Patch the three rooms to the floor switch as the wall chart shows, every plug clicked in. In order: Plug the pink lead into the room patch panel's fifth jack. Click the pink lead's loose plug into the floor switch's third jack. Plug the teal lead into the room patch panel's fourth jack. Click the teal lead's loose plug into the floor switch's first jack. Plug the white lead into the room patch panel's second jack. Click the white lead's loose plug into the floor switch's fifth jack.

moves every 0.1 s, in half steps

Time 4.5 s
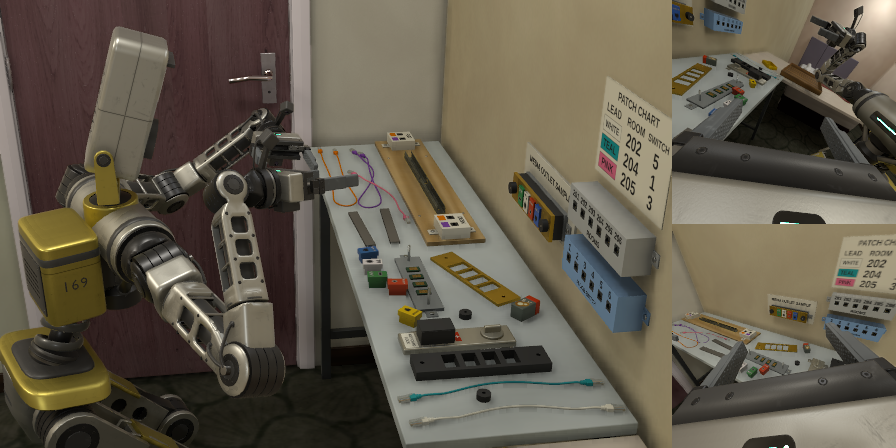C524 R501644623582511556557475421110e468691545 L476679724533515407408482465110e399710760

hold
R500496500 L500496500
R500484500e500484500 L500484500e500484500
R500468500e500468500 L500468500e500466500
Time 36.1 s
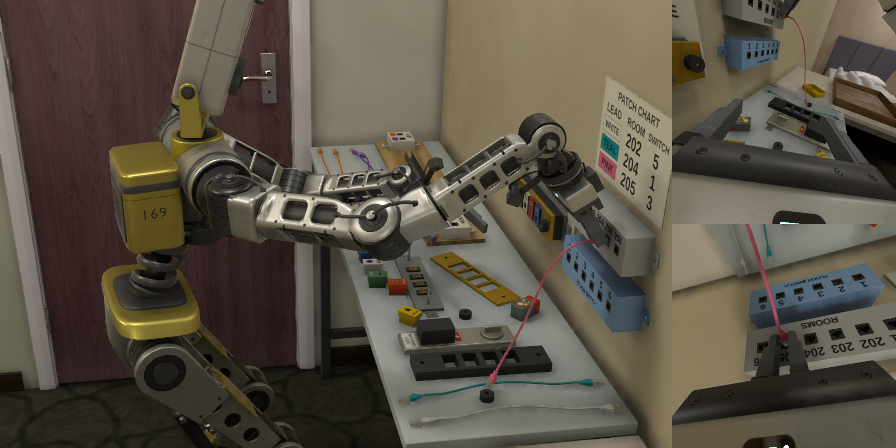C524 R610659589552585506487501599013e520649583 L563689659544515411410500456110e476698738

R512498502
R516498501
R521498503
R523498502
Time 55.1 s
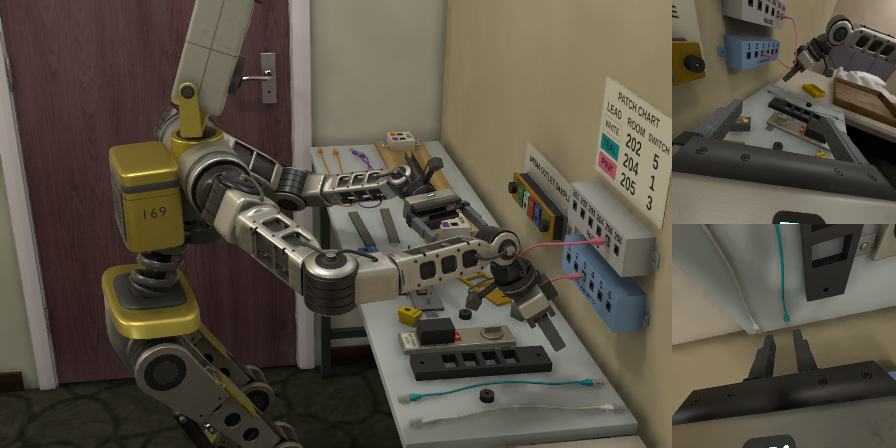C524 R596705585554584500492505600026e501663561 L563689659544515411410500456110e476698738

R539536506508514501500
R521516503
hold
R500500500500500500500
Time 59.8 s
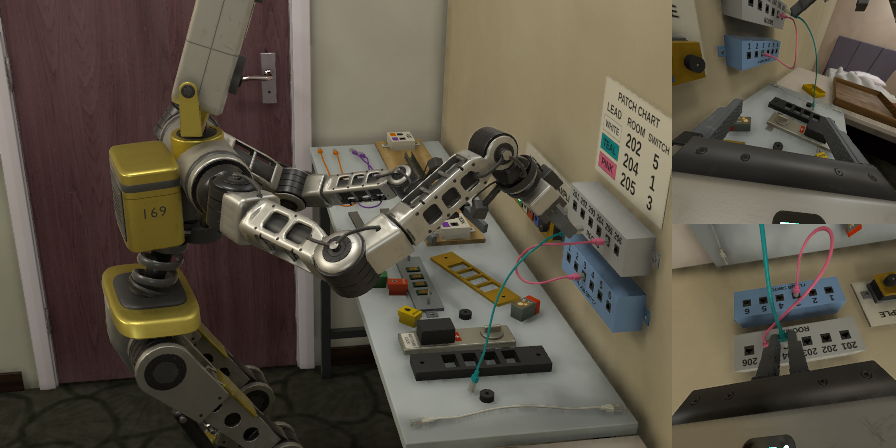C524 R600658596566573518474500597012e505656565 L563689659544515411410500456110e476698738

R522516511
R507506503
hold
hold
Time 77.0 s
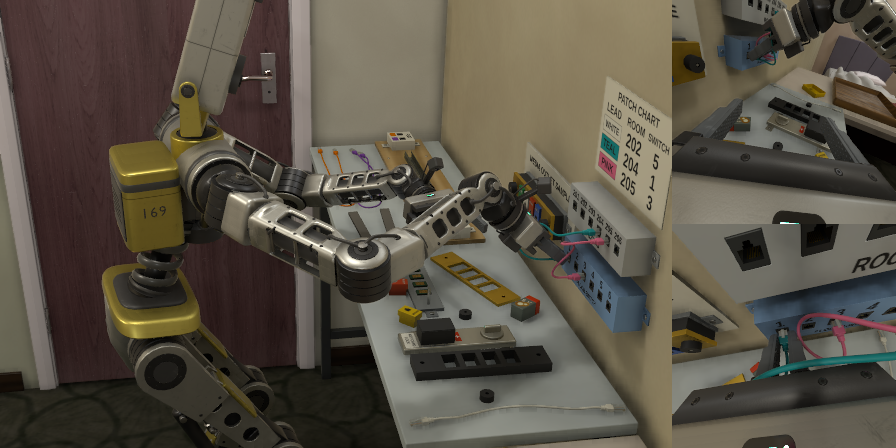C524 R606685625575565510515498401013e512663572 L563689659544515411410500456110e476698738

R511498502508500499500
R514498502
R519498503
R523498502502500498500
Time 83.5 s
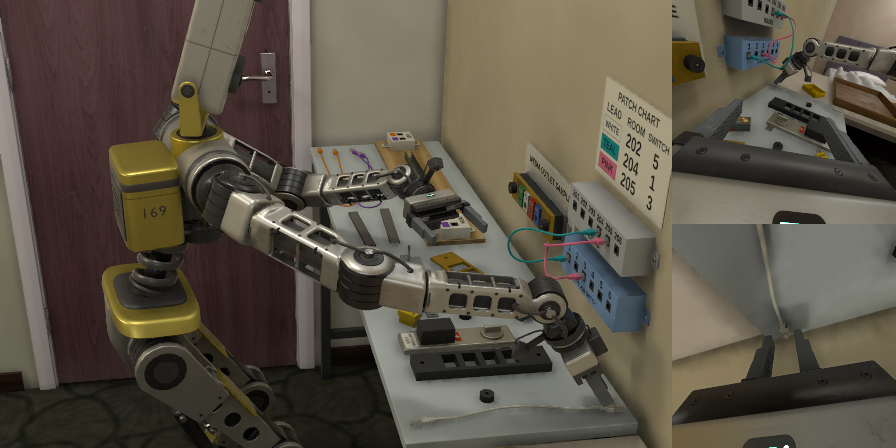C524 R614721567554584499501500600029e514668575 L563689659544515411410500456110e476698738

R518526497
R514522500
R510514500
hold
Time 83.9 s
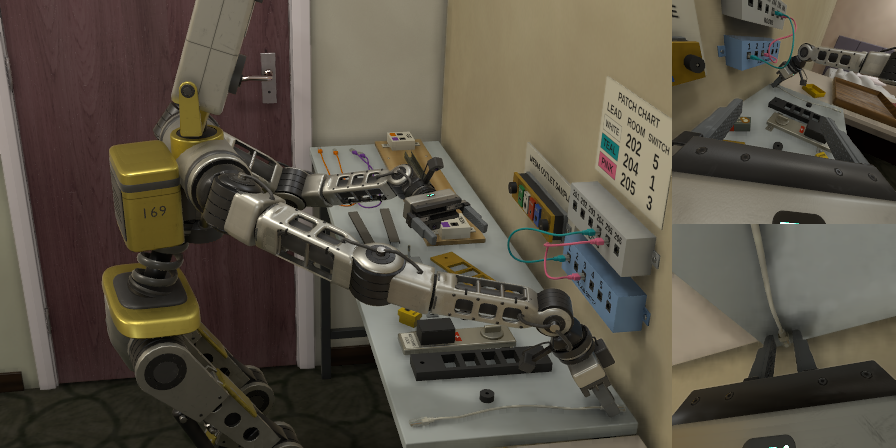C524 R618726567554584500500500600025e518670582 L563689659544515411410500456110e476698738

hold
R500502500500500500495
hold
hold
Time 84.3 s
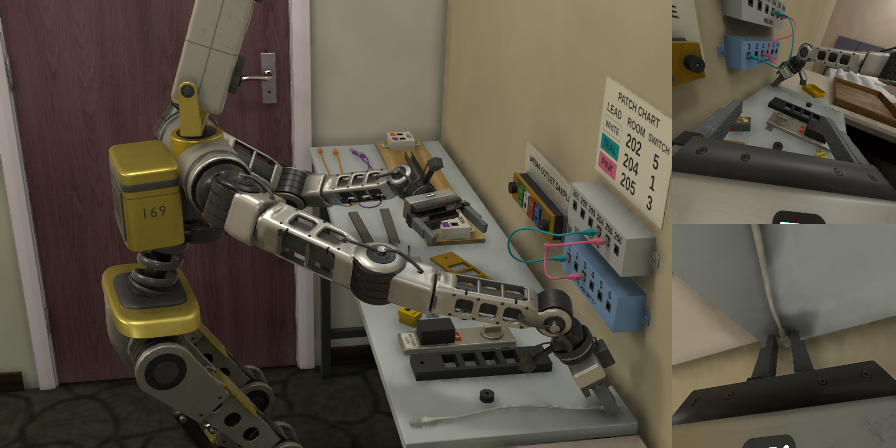C524 R618726567554584500500500600020e518670582 L563689659544515411410500456110e476698738

hold
R500502500498500500480
hold
R500502500500500500500
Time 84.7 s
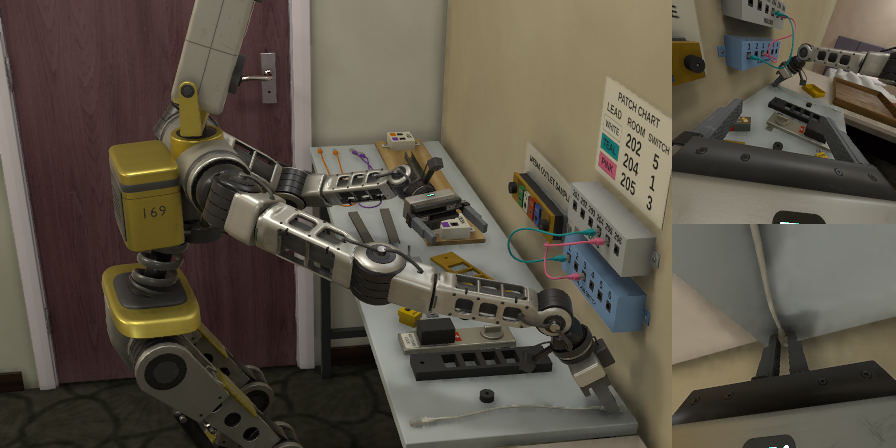C524 R618726567554584499500501600012e518670582 L563689659544515411410500456110e476698738

hold
hold
hold
R488484498
R473462496500498500500
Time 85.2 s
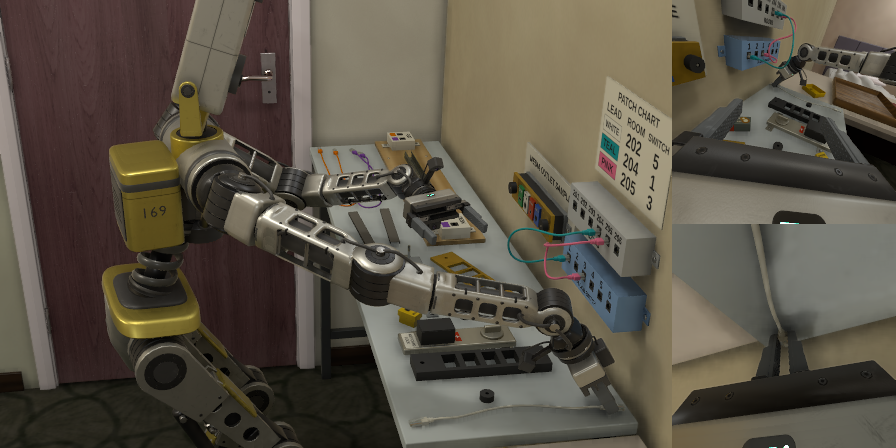C524 R617725567554584499500501600012e516670580 L563689659544515411410500456110e476698738

R454438493500498498500
R440422494500498498500
R432410493502496498500
R430404491502494498500
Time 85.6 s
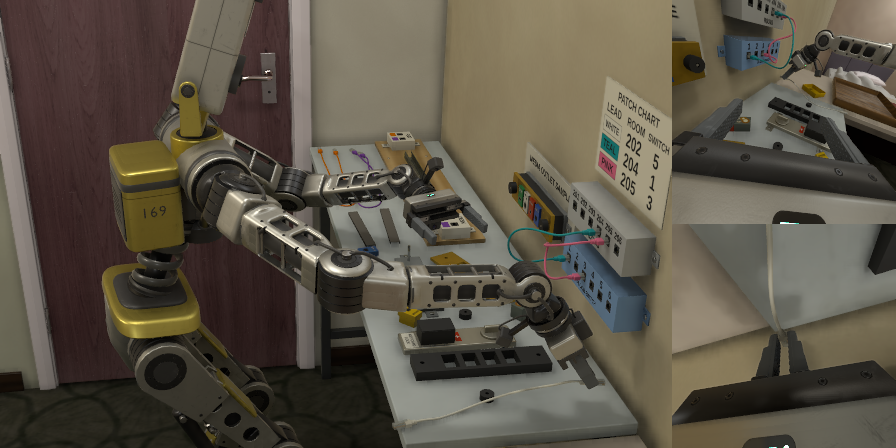C524 R605710566556583500499501600012e502663563 L563689659544515411410500456110e476698738

R430402493501492496500
R432400495503490493500
R439398500503490493500
R447394509501490496500
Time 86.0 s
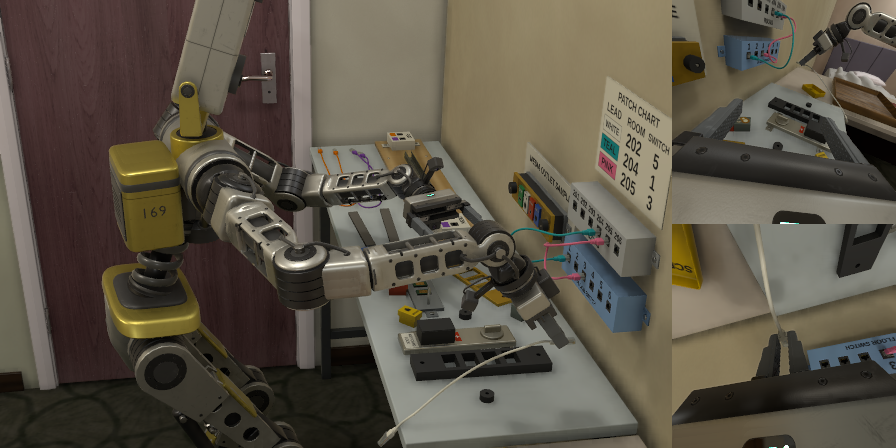C524 R592691564558581503493501600012e487655553 L563689659544515411410500456110e476698738

R459390519501492496500
R466386526501494496500
R471386533501494496500
R473388535501494496500
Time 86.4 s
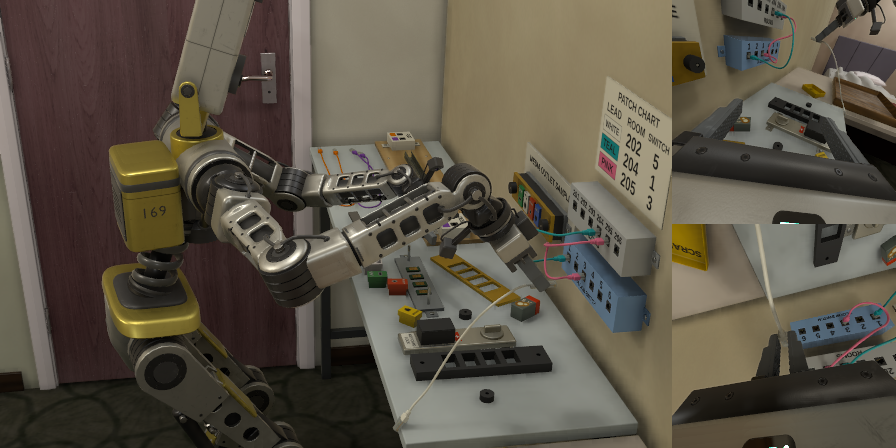C524 R582665570561579507488501599012e485653552 L563689659544515411410500456110e476698738

R474392537501494496500
R473398543501494496500
R475420559501492496500e534488523
R476444577501492496500
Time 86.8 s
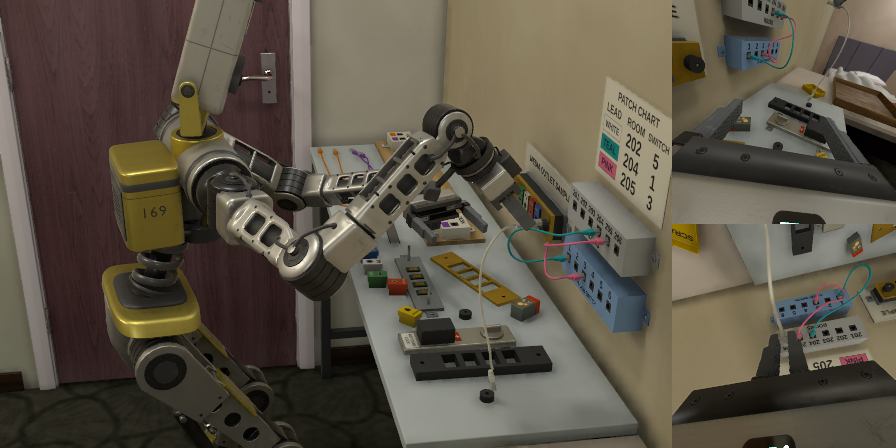C524 R577645578563577510484500599012e493652556 L563689659544515411410500456110e476698738

R480472597501492496500
R482494609501492496500
R486508608501492496500
R490516599501494496500
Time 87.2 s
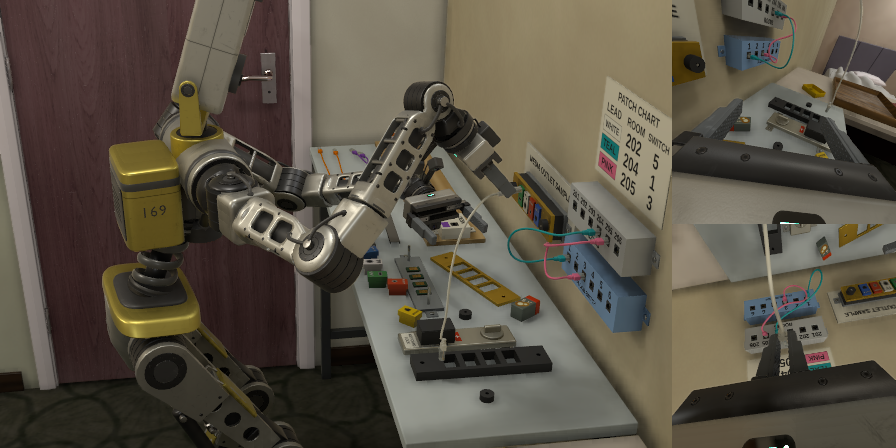C524 R572641601565574515477501597012e499651560 L563689659544515411410500456110e476698738

R502532573501494496500
R514546546
R526554524
R537556516500498498500
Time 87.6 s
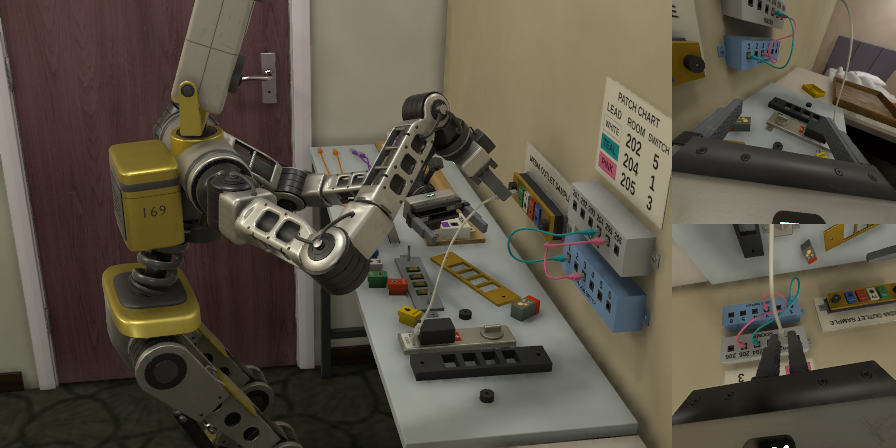C524 R574649613566573517475501597012e501653561 L563689659544515411410500456110e476698738

R550552510
R562540506e518506513 Le500502500
R574524504
R580512503
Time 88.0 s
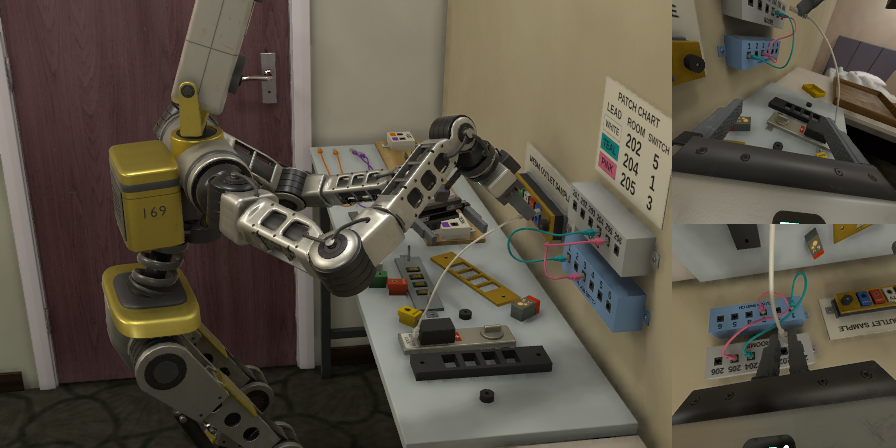C524 R585658615566573517474501597012e505655564 L563689659544515411410500456110e476698738

R569506503
R553504501
R528500499
hold
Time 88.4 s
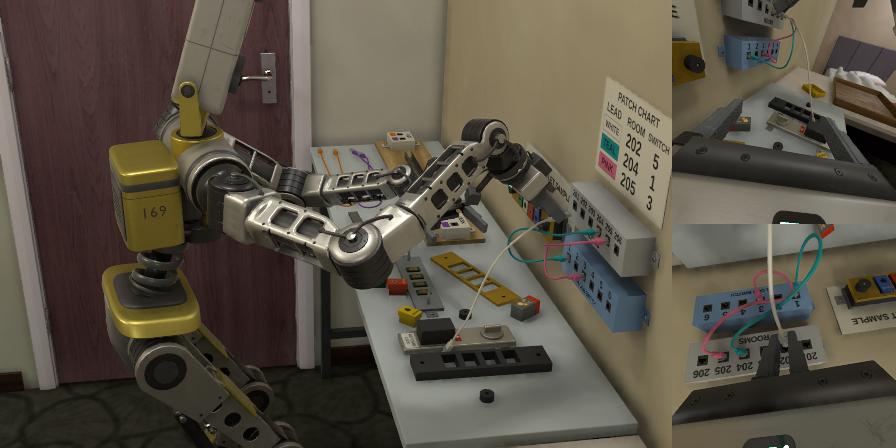C524 R599659615567573517474501597012e511656570 L563689659544515411410500456110e476698738

hold
hold
hold
hold
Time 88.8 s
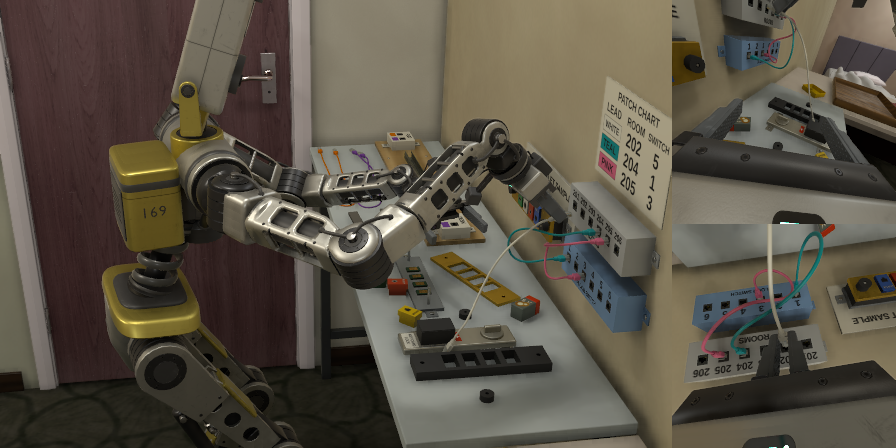C524 R599659615567572517474501597012e511656570 L563689659544515411410500456110e476698738

R508500501502498502500
R518498501
R521498503
R517498503
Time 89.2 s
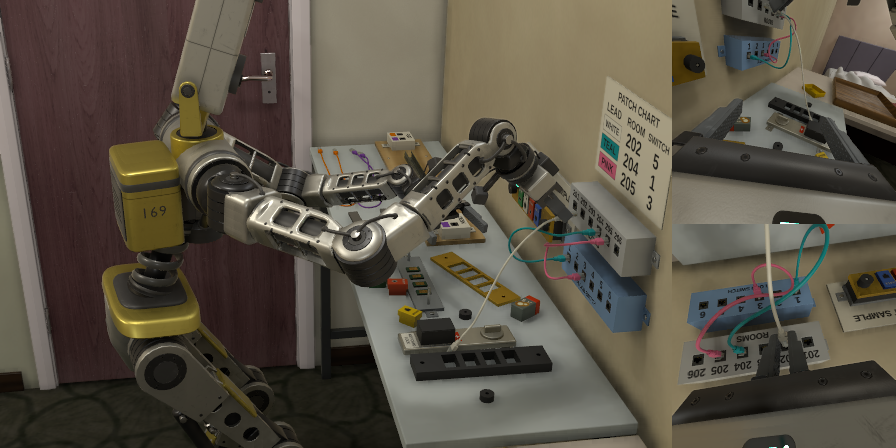C524 R602659615566573518473500596012e513656572 L563689659544515411410500456110e476698738

R514500502
R514500502
R510504500
R504506501
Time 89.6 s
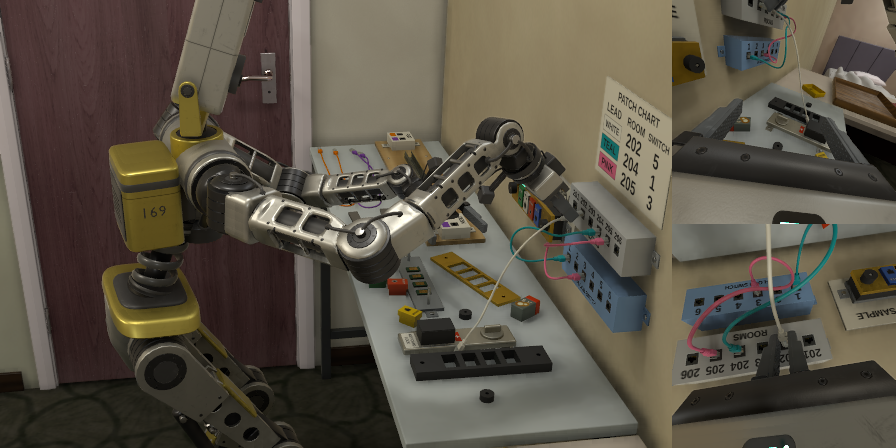C524 R604659616566573518473500596012e514655574 L563689659544515411410500456110e476698738

R504508499
R504508497
R503506493
R505506491
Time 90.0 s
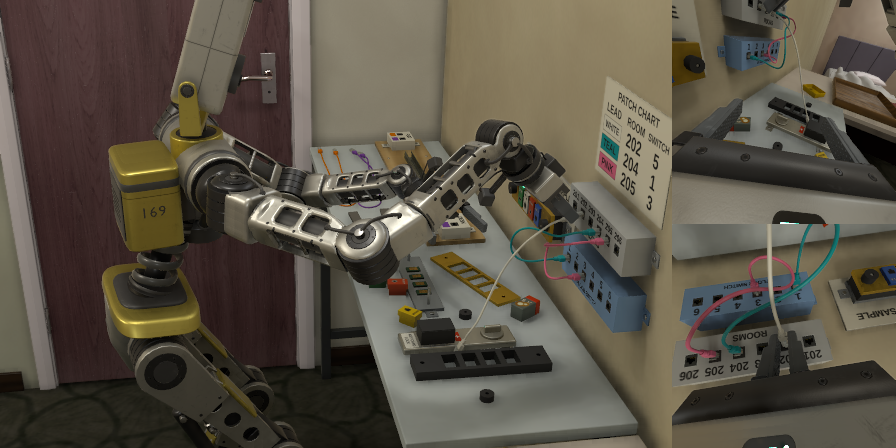C524 R605660615566572519473500596012e514656574 L563689659544515411410500456110e476698738

R504504489
R504504487
R504504487500504500500
hold
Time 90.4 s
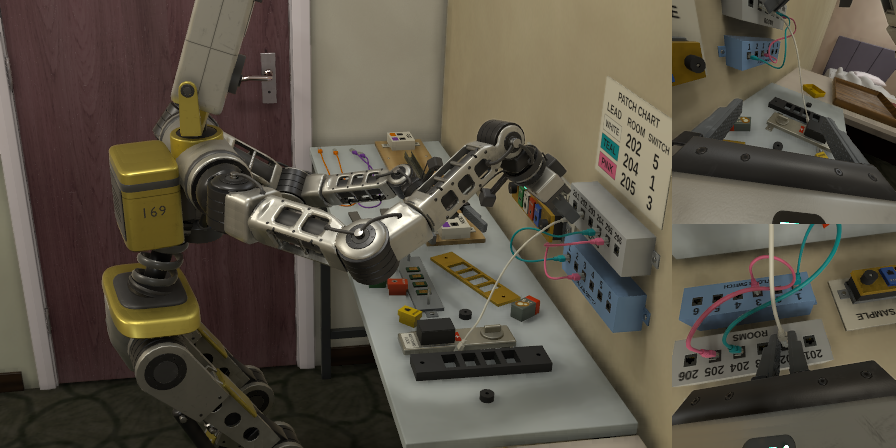C524 R605660615566572520472499596012e514656574 L563689659544515411410500456110e476698738

hold
R504504487498504502505
R505502491498506502500
R503502495
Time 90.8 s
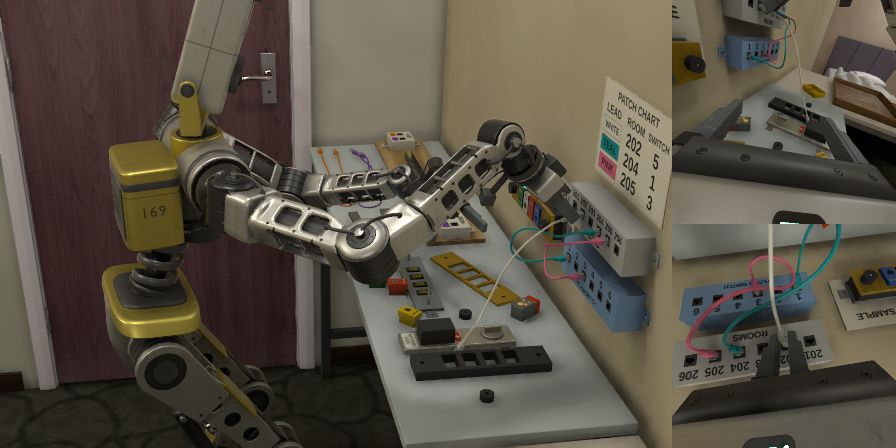C524 R605660615566573520472499596013e514656574 L563689659544515411410500456110e476698738

R504500499498508502500
R503500504
R501498506501506504500
R499498508501508508500
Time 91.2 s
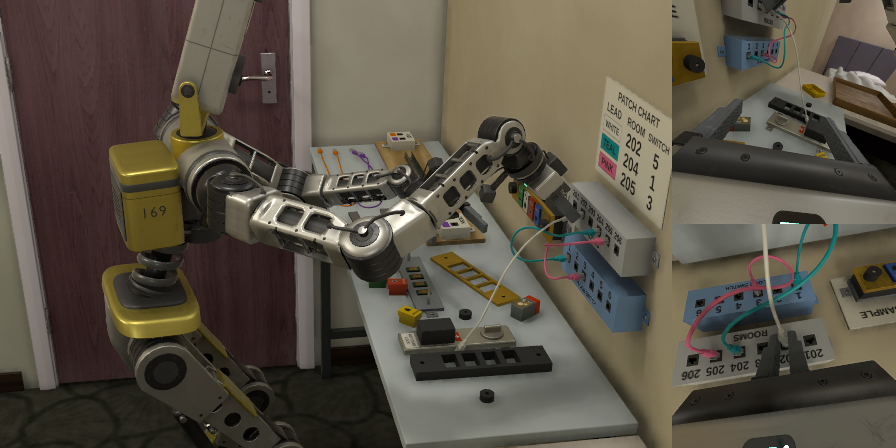C524 R605659616565574516477499597013e515655576 L563689658544515411410500456110e476698738

R500498510502510514500
R499496508505510517500
R499498506505508517500
R501498504496506511500
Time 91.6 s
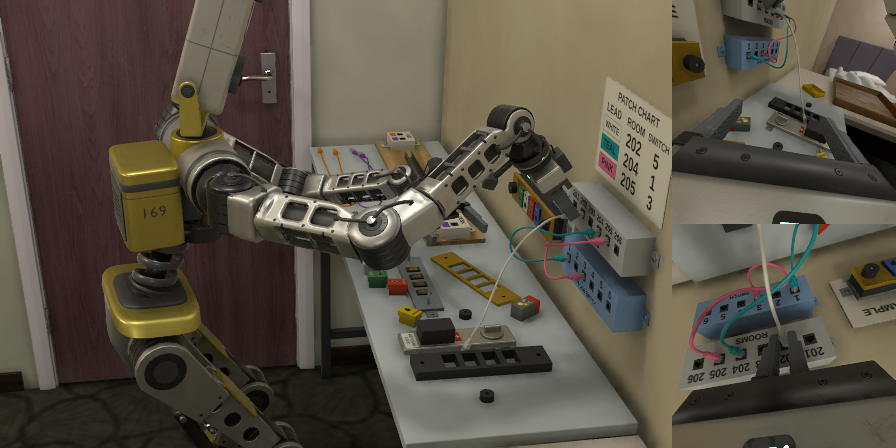C524 R605659616557581512485496599013e519652581 L563689658544515411410500456110e476698738

R500500502487504506500
R500500502482500501500
R502500502482498499500
R502500502488498498500
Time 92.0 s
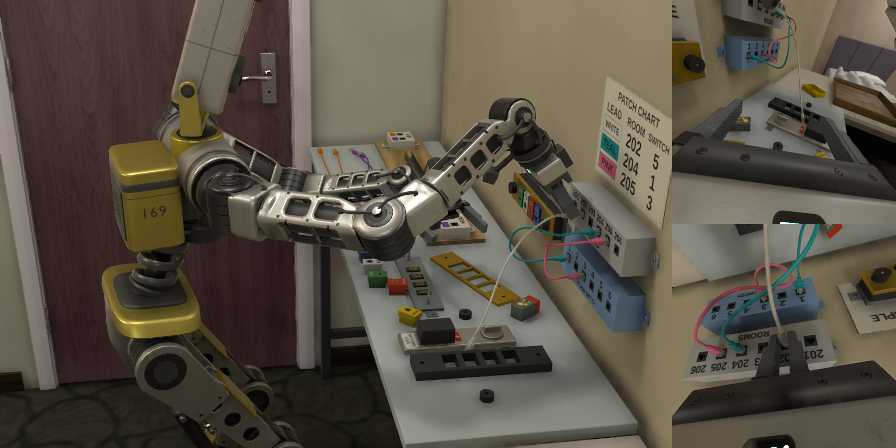C524 R605659616556583502487507599013e521651585 L563689659544515411410500456110e476698738

R505500503496500499500
R509498503506500499500
R513498504512498500500
R515498504512498500500
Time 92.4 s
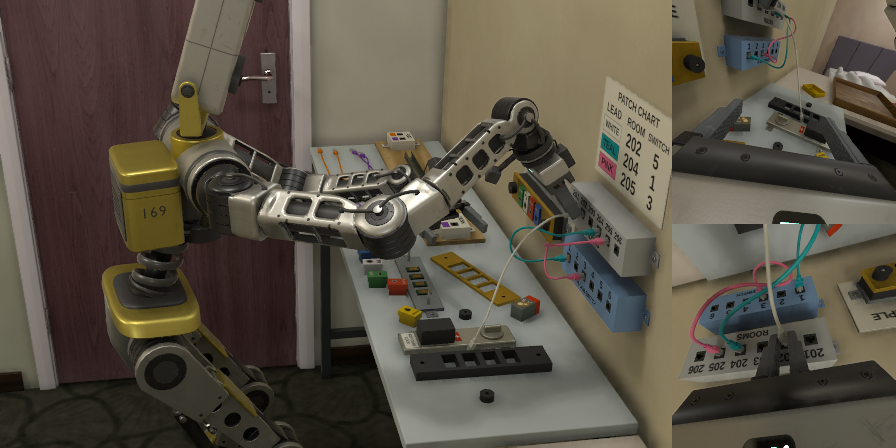C524 R606659616555583504487504599013e521650586 L563689659544515411410500456110e476698738

R511498502508500501500
R509498503
R513498504
R517498503
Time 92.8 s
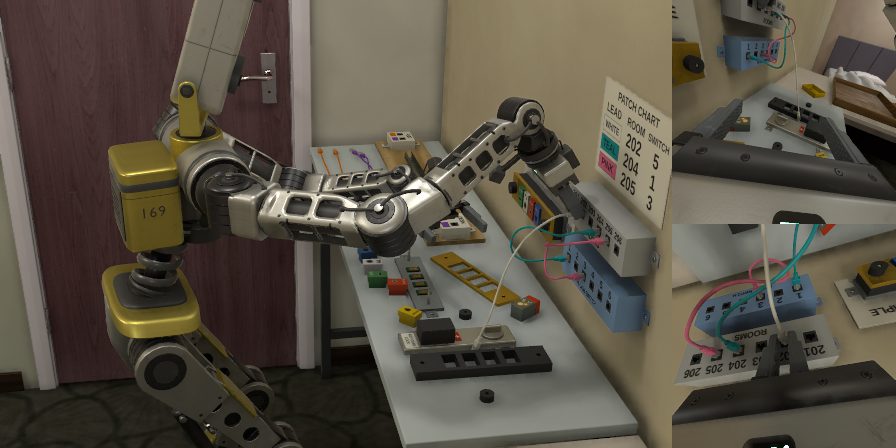C524 R607659616554584507487500599013e522650587 L562689658544515411410500456110e476698738

R521498505
R502500502502500498500
hold
hold
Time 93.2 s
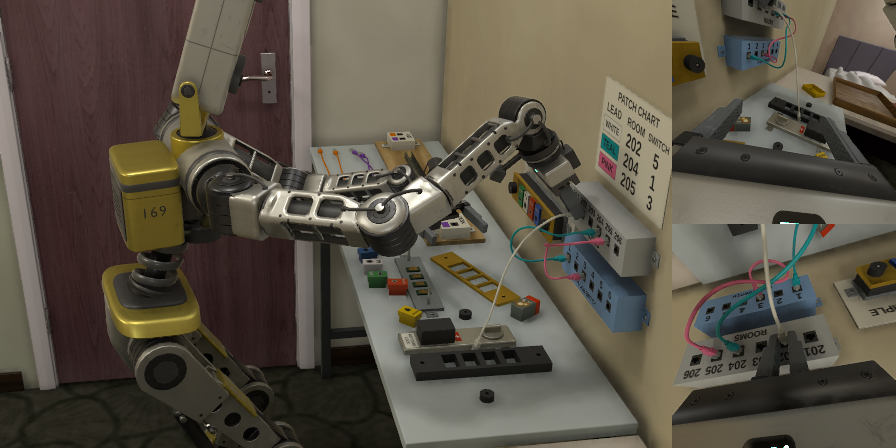C524 R607659616553584507487500599013e522650587 L563689659544515411410500456110e476698738

hold
hold
hold
R498498502501500496500
R494498501
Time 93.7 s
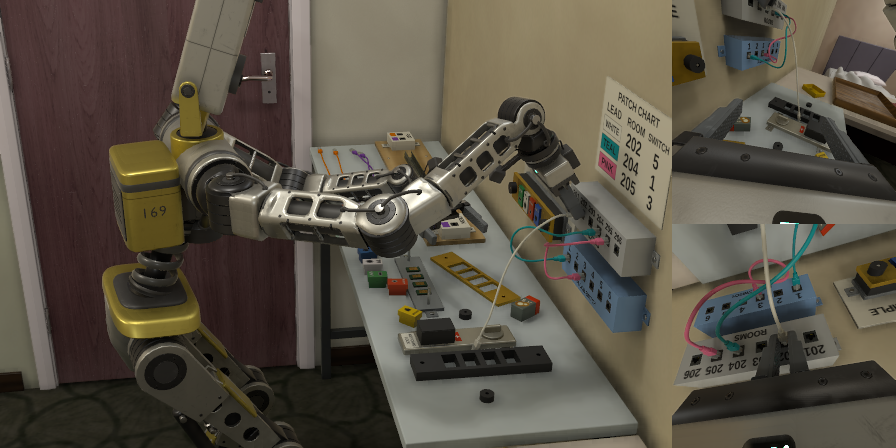C524 R607659616554584507487500599013e522650587 L563689659544515411410500456110e476698738

R492498501
hold
hold
R496498501500500500513
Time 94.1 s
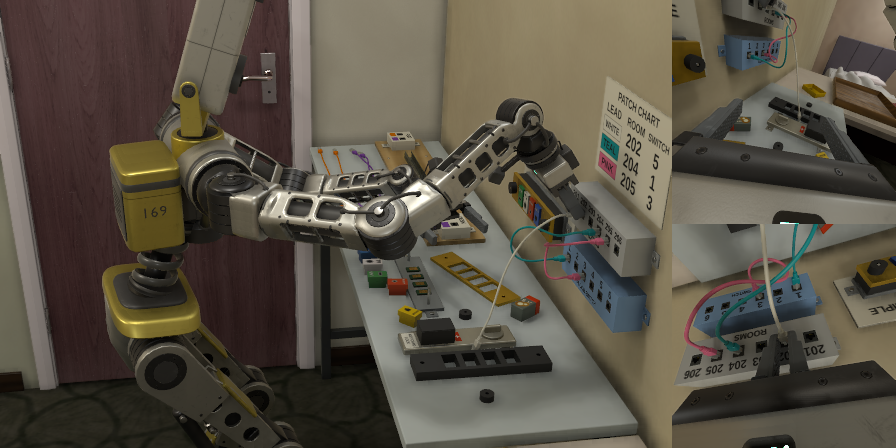C524 R607659616555583507487500599013e521651586 L563689659544515411410500456110e476698738

R498498502
hold
hold
hold
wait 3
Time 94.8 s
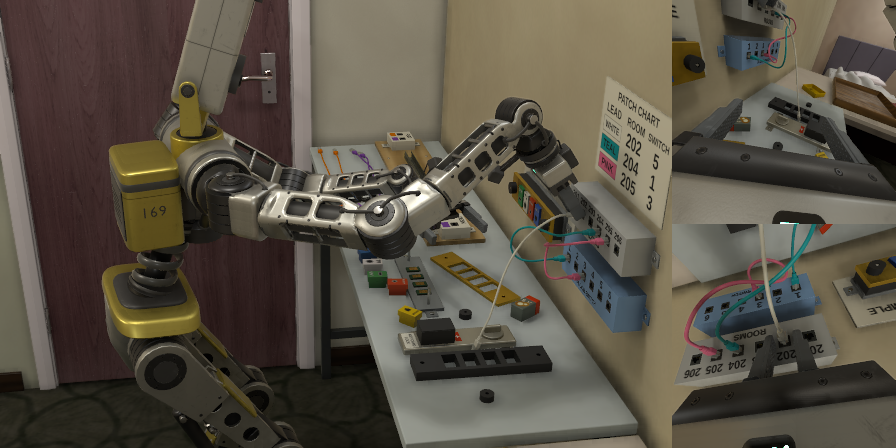C524 R607658617555583508487500599026e522651586 L563689659544515411410500456110e476698738

R485486496
R467472495
R444464493
R425470490
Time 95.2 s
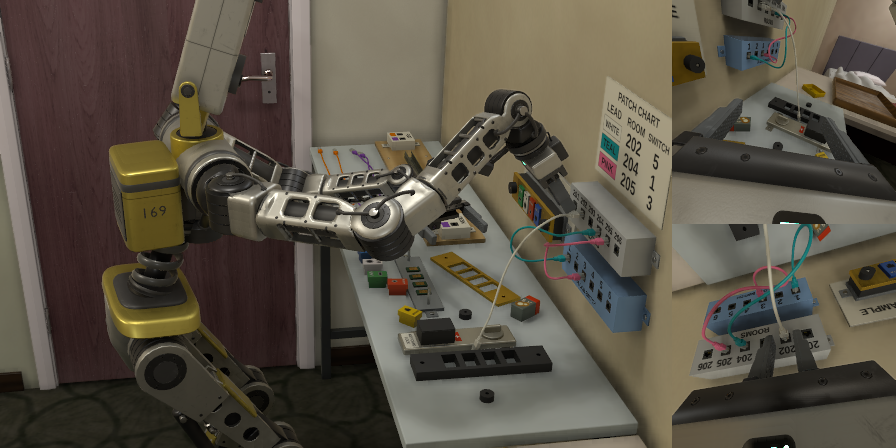C524 R600654616555583507487500599026e519650582 L563689659544515411410500456110e476698738

R407484487
R392498486500498502503
R388512484
R392524484499498506500
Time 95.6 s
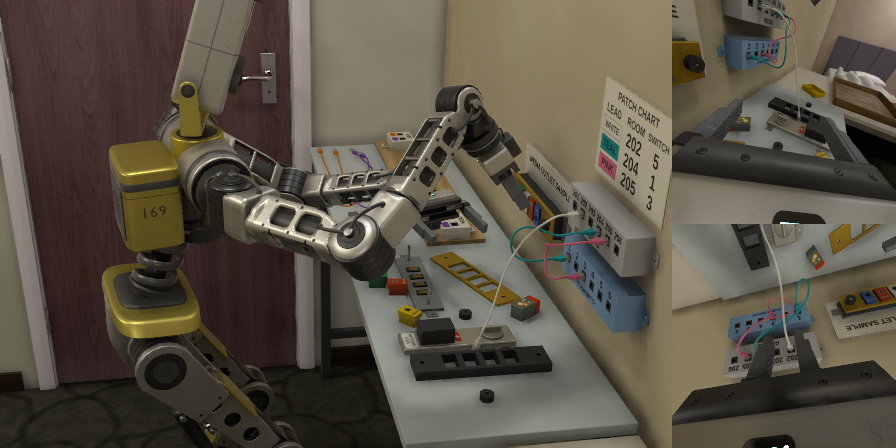C524 R579652613555583508486500599029e509653569 L563689659544515411410500456110e476698738

R406548481498498512500
R422570481499496516500
R440590482497494521500
R457602483497494521500
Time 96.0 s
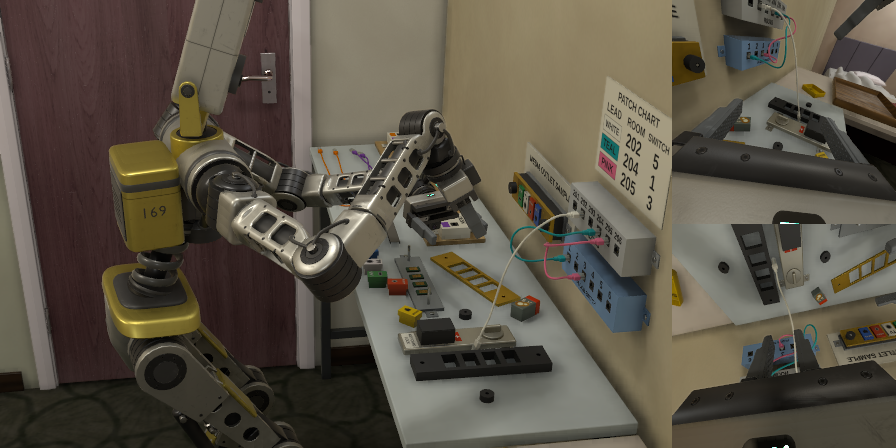C524 R561666609546588507484500599029e496655558 L563689659544515411410500456110e476698738

R474600488499496516500
R487592494498498511500
R498586498499498506500
R506586499
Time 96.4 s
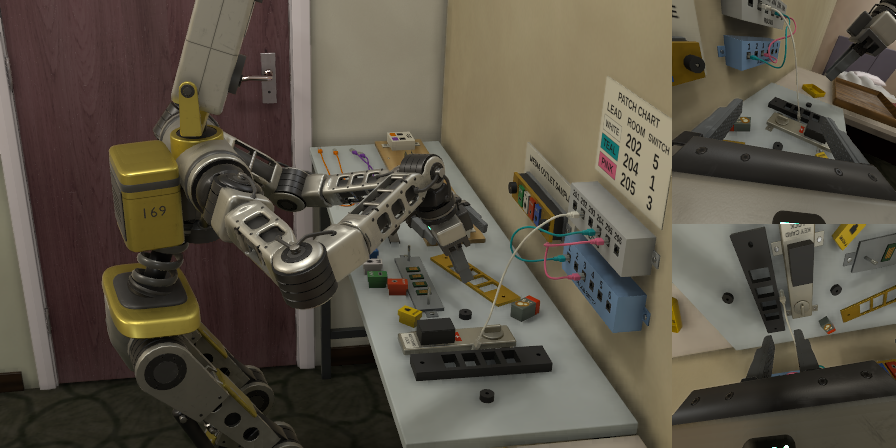C524 R558687607538592507482500598029e489655553 L563689659544515411410500456110e476698738

R508586499
R508584501
R508568501
R506550501
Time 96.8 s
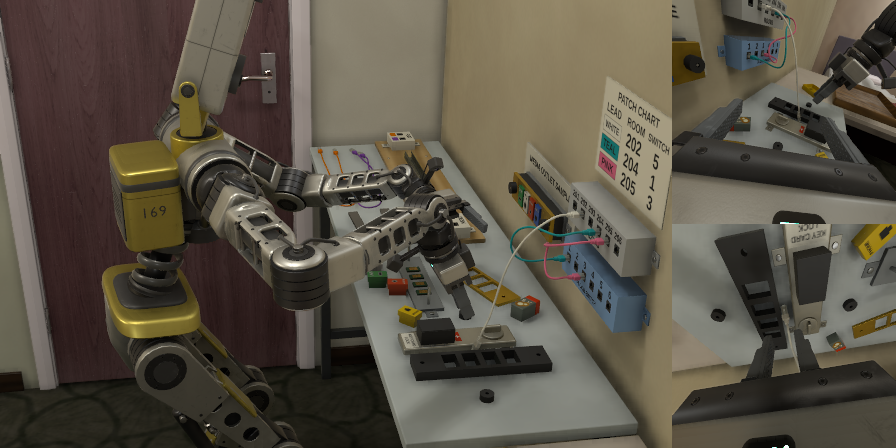C524 R560704607538592507482500598029e487656553 L563689659544515411410500456110e476698738

R502526502
R500508500
hold
hold
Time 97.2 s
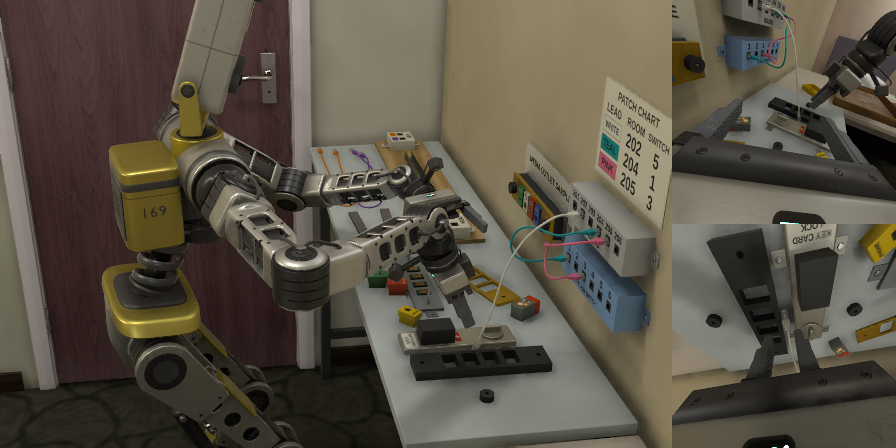C524 R560707607538592507482500598029e488656553 L563689659544515411410500456110e476698738

R507514503498498500497
R513530504498494502496
R517542505498492502500
R517544507498492502500
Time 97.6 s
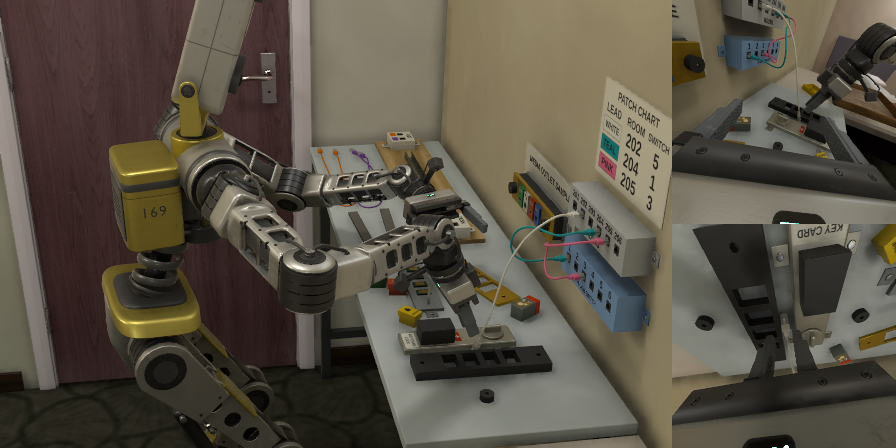C524 R563714608536593508477501597025e490658554 L563689659544515411410500456110e476698738

R515540506
R513532504498498500500
R509526503
R509522503e509500503
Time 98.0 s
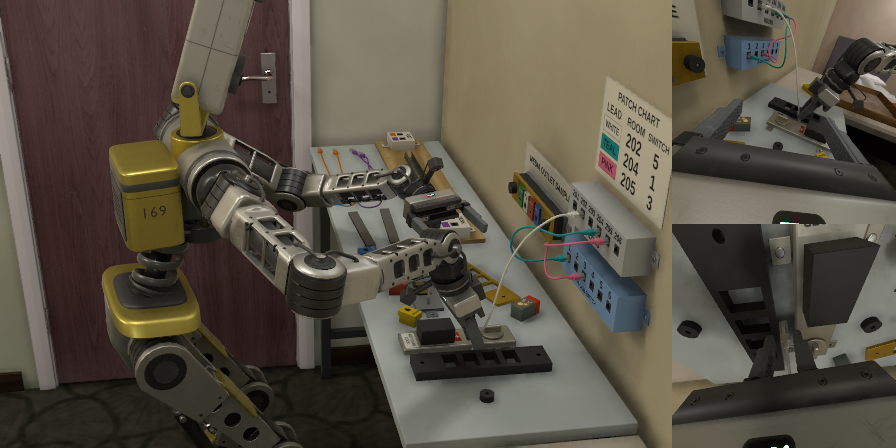C524 R565721609536593507476502597025e493661556 L563689659544515411410500456110e476698738

R506514501
hold
hold
R498500500500500500495
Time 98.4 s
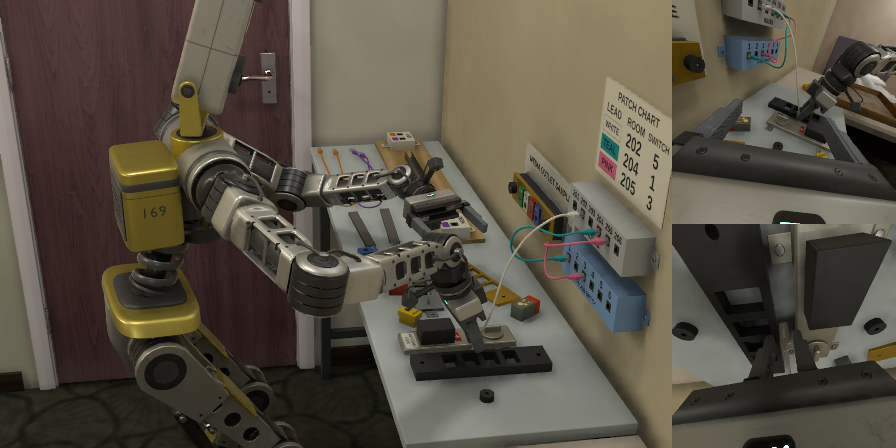C524 R566722609536593507476502597025e494661557 L563689659544515411410500456110e476698738

hold
R500500500
hold
R500500500500500500480
hold
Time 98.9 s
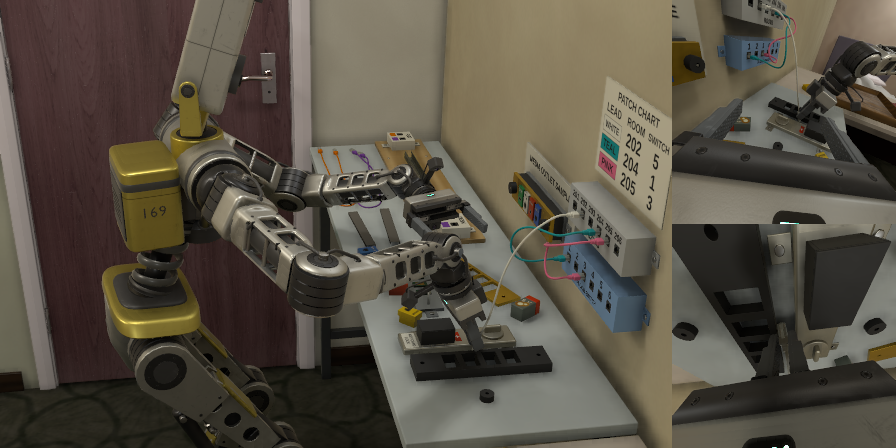C524 R566722609536593507476502597012e494661557 L563689659544515411410500456110e476698738

R500500500
hold
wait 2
R500478500498492498500
R502456498493482495500
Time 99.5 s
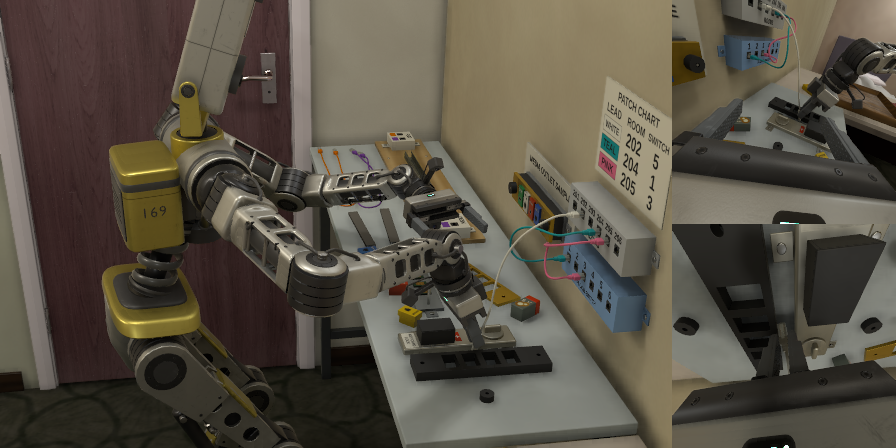C524 R566720609536593508474502596012e494660556 L563689659544515411410500456110e476698738

R507444495486466488500
R515448491479448483500
R520460485472434480500
R523470482470426477500
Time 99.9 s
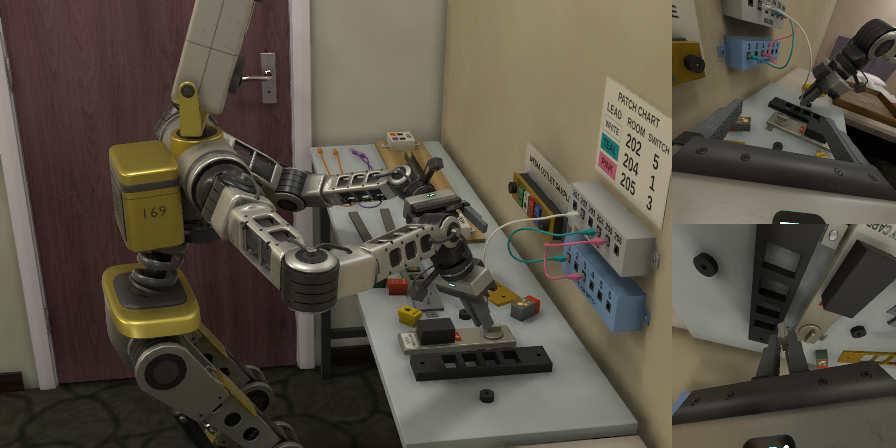C524 R569709607545589509438524575012e491658555 L563689659544515411410500456110e476698738

R525476482465424473500
R523476482461426472500
R523476482459426472500
R523476482457428473500
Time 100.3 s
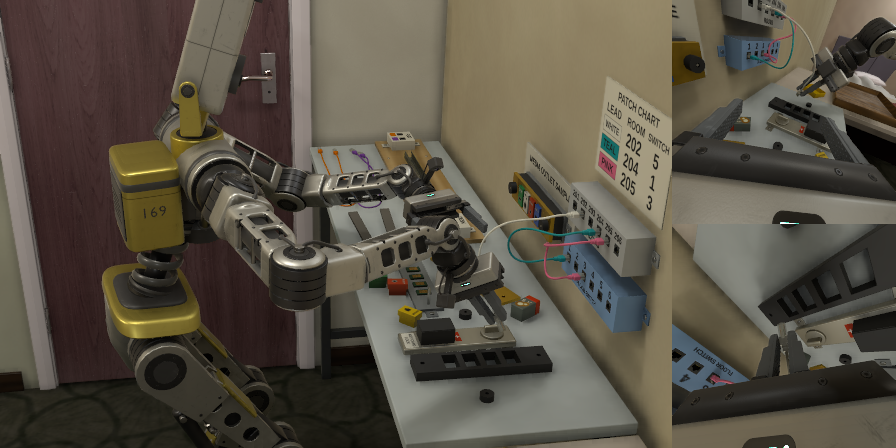C524 R574704603555583512419550529012e487656553 L563689659544515411410500456110e476698738

R525476482455430471500
R523476482452432469500
R523476482450432470500
R523476482448434468500
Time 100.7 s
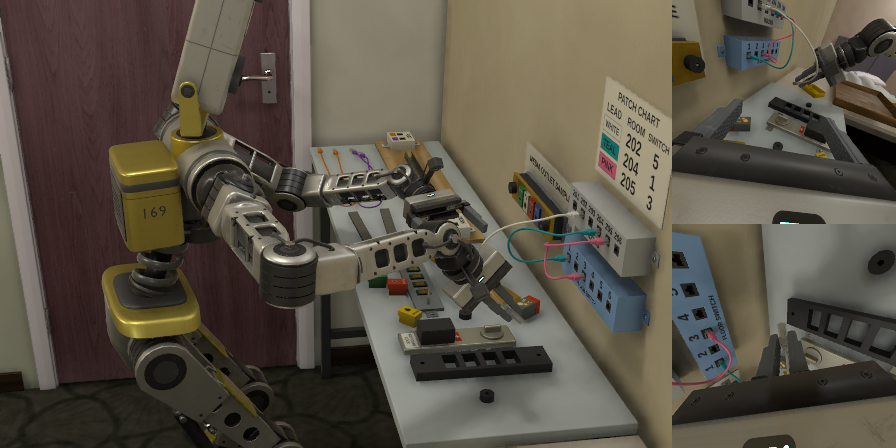C524 R580699599567573516436567461012e483654551 L563689659544515411410500456110e476698738

R523476482446436468500
R523476482444440469500
R529474479442442467500
R535472476439444466500
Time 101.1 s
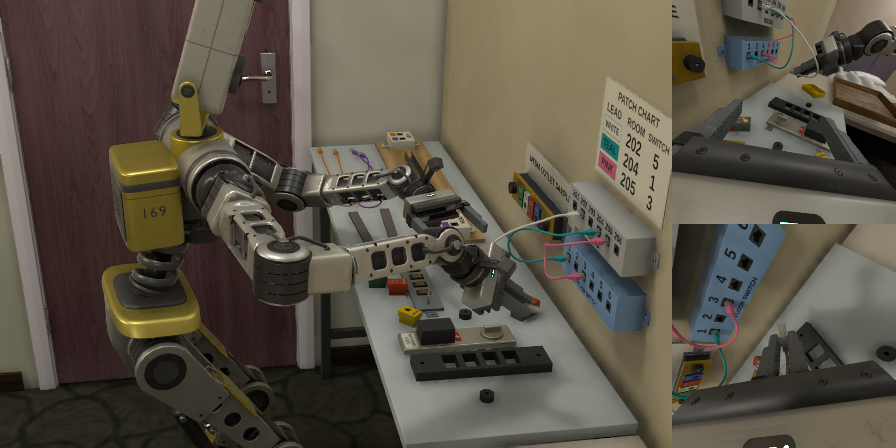C524 R585693595575563519479550416012e481652550 L563689659544515411410500456110e476698738

R544468470439446466500
R553466467440450467500
R554470471449460472500
R550478482460470478500
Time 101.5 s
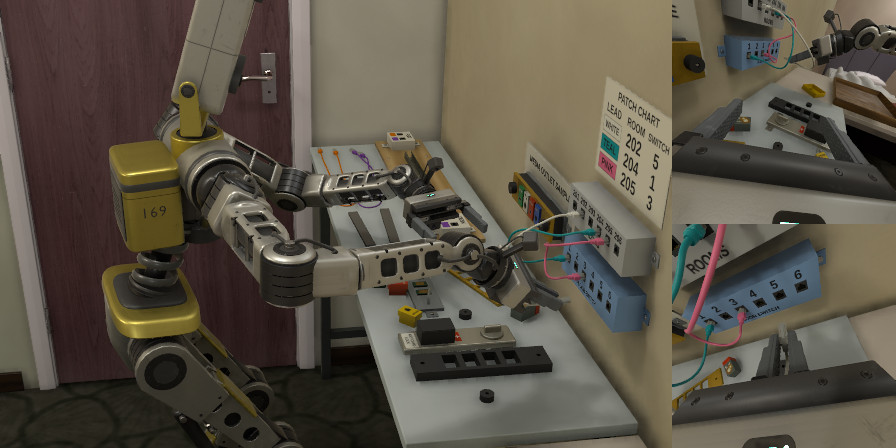C524 R595687589581554521514517402012e483653551 L563689659544515411410500456110e476698738

R545486492471478485500
R540492499482486489500
R525496502491494493500
hold
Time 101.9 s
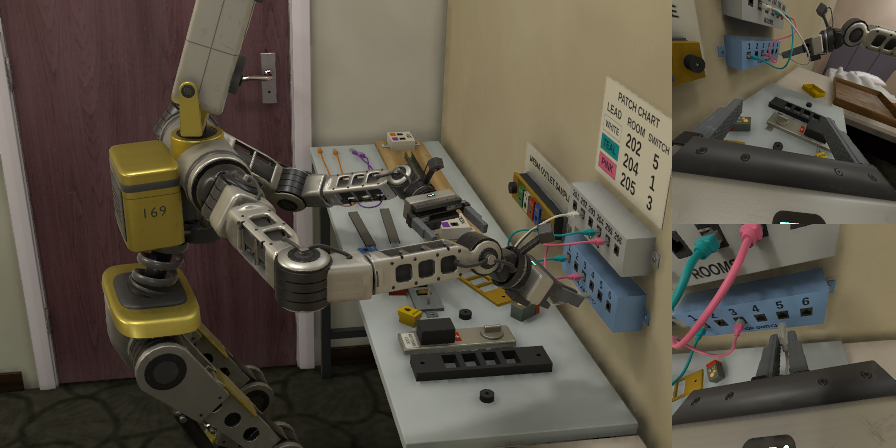C524 R603685588583551523526500403012e489657553 L563689659544515411410500456110e476698738

hold
hold
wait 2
R506502501501500504500
R515504504501500506500
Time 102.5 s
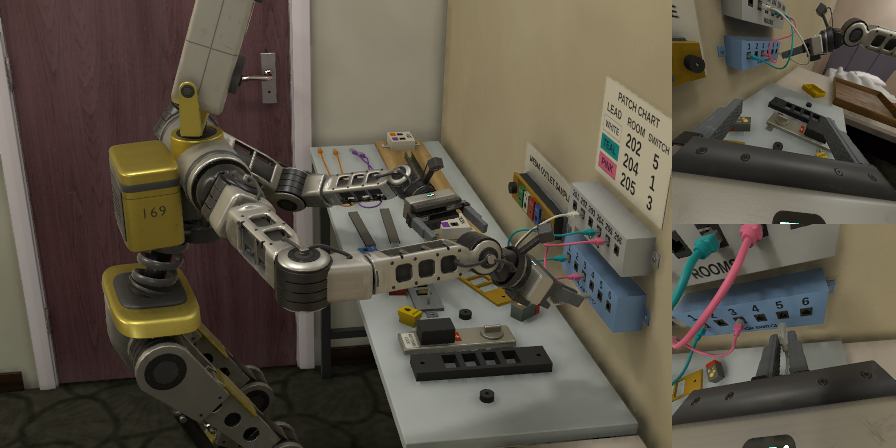C524 R603685588583551523526501403012e489657554 L563689659544515411410500456110e476698738

R519502505
R517500503
R514498502
R512500502
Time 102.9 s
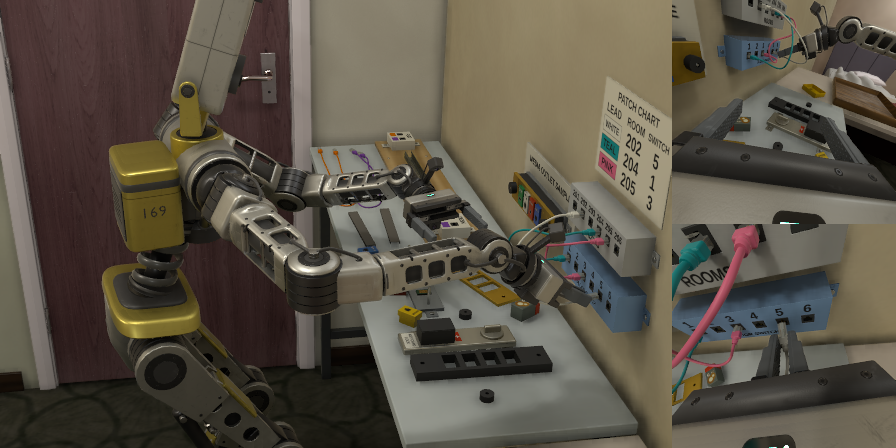C524 R607686589582553523526501403012e493659556 L563689659544515411410500456110e476698738

R508504501
R506506499
R506508499
R506510499
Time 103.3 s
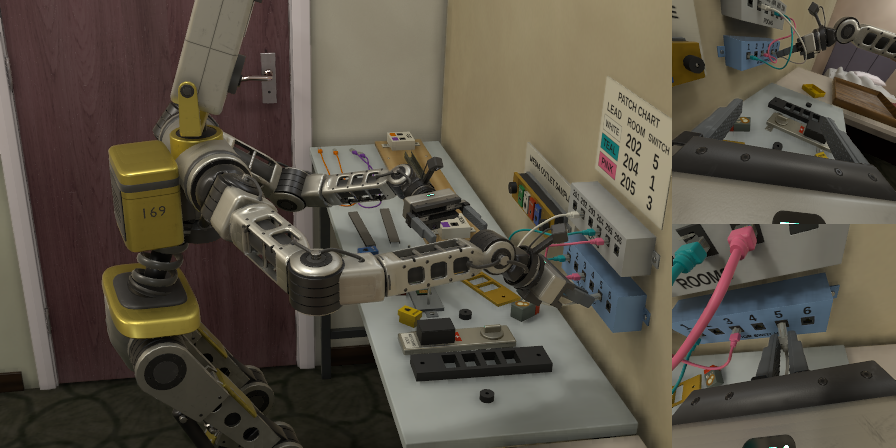C524 R608686589582552523526501403012e494660556 L563689659544515411410500456110e476698738

R505508495
R507508493e504494499
R507506493e504486501
R506506489e502482502 Le498498498
